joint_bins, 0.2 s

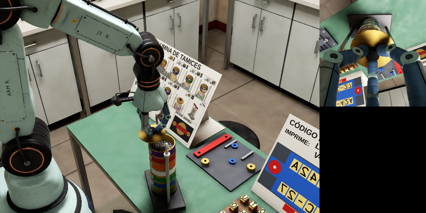R joints 20 -5 126 2 54 -55, 312 -108 263, 0 0 -100, 83 56 0, 16, tips 0 -16 146, 13 8 147, -15 8 146. Torso joints 321. Base. Camera -131 -763 922, 47 65 -59, 79 -61 -4

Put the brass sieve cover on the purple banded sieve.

134 138 119 129 127 122 3 128 128 128 128 128 128 128 128 128 128 128 128 128
